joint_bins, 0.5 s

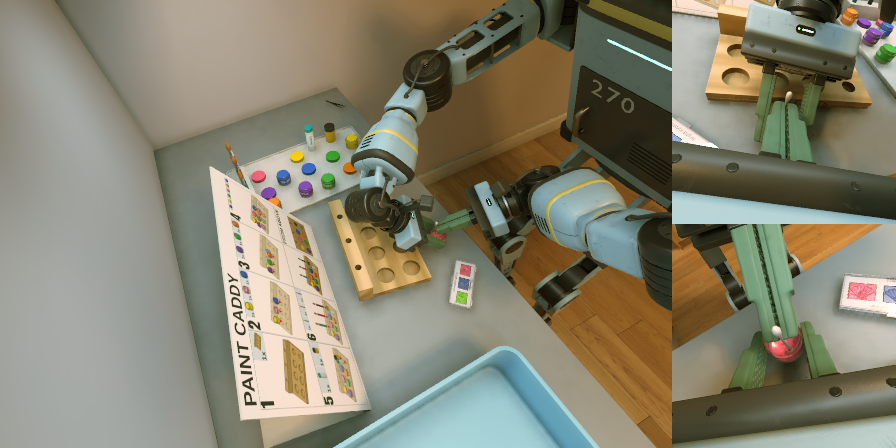R joints 97 10 -94 49 -57 98 -121, 469 -55 20, -71 27 -65, 36 93 -1, 35. L joints 111 5 -127 115 4 -84 -60, 468 -51 58, 84 -31 -44, -35 -94 0, 1. Torso joints 411. Base. Camera 818 270 683, -19 -56 -80, -90 43 -8

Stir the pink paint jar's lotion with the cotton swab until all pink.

128 127 128 127 128 128 128 72 125 122 132 124 131 126 126 0 128 128 128 128
